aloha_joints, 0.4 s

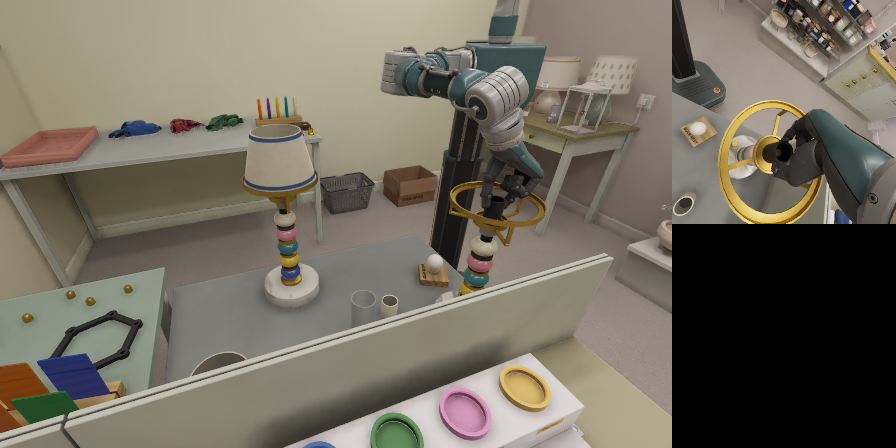R joints 96 30 -96 57 123 -86 -83, 627 -132 347, 5 -16 -99, -31 94 -17, 18, tips 14 24 124, 15 69 126, 6 44 63, -10 41 57, -22 41 52. Torso joints 752. Base. Camera 1248 -399 659, -85 -8 -52, -9 100 -1
[1.667, 0.518, -1.680, 0.988, 2.141, -1.499, -1.442, 0.19, 0.014, 0.024, 0.124, 0.015, 0.069, 0.126, 0.006, 0.044, 0.063, -0.010, 0.041, 0.057, -0.022, 0.041, 0.052, 0.752, 0.000, 0.000, 0.000]

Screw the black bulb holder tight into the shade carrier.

[1.802, 0.696, -1.864, 1.372, 1.942, -1.017, -0.403, 0.04, 0.016, 0.043, 0.120, 0.018, 0.050, 0.120, 0.006, 0.044, 0.063, -0.010, 0.041, 0.057, -0.021, 0.041, 0.052, 0.751, 0.000, 0.000, 0.000]
